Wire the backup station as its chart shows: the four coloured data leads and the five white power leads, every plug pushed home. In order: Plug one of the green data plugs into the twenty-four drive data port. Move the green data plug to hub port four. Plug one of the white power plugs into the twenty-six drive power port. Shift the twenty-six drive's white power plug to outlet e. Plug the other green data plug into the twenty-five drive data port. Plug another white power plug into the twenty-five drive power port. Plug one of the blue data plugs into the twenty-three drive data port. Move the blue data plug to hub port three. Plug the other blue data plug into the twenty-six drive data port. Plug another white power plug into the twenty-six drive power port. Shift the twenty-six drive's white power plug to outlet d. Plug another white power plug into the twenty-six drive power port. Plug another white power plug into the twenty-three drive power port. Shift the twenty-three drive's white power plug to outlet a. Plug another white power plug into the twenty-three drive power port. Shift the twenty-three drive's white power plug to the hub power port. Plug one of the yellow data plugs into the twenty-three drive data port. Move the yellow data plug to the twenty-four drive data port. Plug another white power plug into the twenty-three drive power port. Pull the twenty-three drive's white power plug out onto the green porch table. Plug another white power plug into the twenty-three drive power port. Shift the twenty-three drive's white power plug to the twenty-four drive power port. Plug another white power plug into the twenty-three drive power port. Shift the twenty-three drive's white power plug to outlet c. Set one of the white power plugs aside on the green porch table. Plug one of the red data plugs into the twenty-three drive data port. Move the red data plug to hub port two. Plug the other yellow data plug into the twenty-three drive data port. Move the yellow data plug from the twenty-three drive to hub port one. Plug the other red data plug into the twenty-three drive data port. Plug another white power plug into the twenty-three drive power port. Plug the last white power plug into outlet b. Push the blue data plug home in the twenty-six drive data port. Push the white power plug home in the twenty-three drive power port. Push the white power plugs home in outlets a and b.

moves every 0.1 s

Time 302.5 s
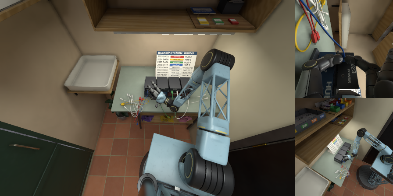C557 R501696398415497552503400500003t500485657i530626656m500511659r470625657e588586362

Rt500501499m500498499r500501500
Rt500499500m500500501
Rm500501500
Rt500499500r500499501
Rt500499499m500501499r500497503
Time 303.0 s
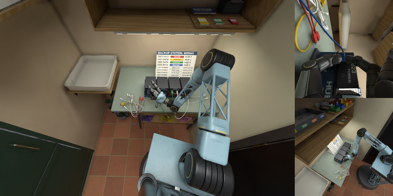C557 R501696398415497552503400500008t500482658i530626656m500513659r470624657e588586362

Rt500496499m500504499r500497503
Rt500492499i500499501m500509500r500501499
Rm500509501
Rt500496500m500506501
Rt500499501m500502501
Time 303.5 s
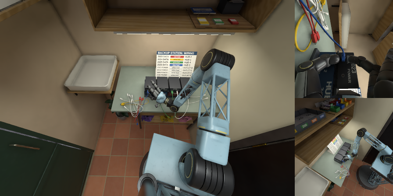C557 R501696398415497552503400500023t500475657i530625657m500522660r470624657e588586362

hold
hold
hold
R500500499
R501500496
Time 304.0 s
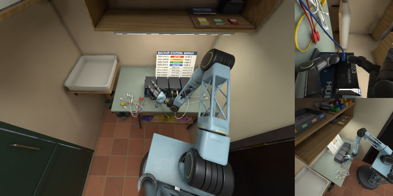C557 R501696397415497552503400500023t500476658i530625657m500522660r470625657e588586362

R503500492
R506500488
R508500484
R511500478
R512500475
